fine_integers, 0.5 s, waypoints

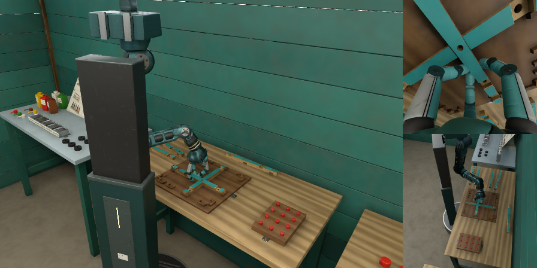R 199 -206 30, 1 4 -100, -10 99 4, 16, tips 0 -10 148, 24 14 153, -10 5 148. Base. Camera -981 -561 836, 87 25 -43, 28 -96 2
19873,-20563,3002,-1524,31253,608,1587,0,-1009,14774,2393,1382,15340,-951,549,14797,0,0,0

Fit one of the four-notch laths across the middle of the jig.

19875,-20561,2592,-1534,31248,631,48,0,5,14254,-719,-425,13506,560,-357,13689,0,1,0
